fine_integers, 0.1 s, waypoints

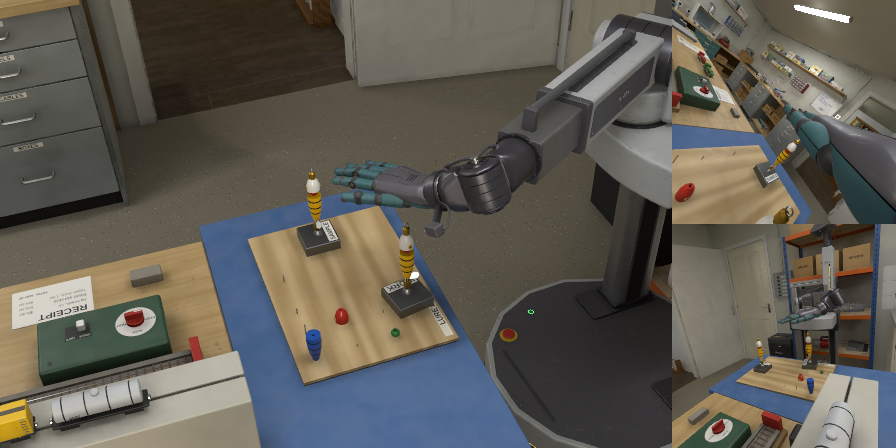R 683 169 193, 25 -36 -90, 51 -74 44, 26, tips 56 104 74, 27 140 92, 4 150 97, -17 142 93, -40 120 81. Base. Camera 1094 1246 1126, -23 -74 -63, -93 35 -7
68271,16920,19327,25794,8025,1896,2592,5633,10387,7412,2691,14002,9250,421,14955,9684,-1727,14157,9286,-4001,12048,8091,0,0,0

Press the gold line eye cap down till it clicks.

68263,16954,17070,25940,8114,1965,2605,5729,10330,7440,2674,13900,9331,397,14944,9670,-1719,14173,9271,-4014,12059,8096,-36,13,-3
